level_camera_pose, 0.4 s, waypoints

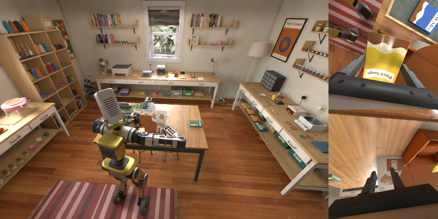R 2 1084 1134, -13 79 60, -98 0 -22, 38. L -301 1094 1171, 0 100 -1, -14 1 99, 101. Base. Camera 1234, 0 56 83, 100 0 0
R500771534487579560402500478038 L425773543500600499486501599101 B500500500

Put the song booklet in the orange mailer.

L435781546500600500510500599098
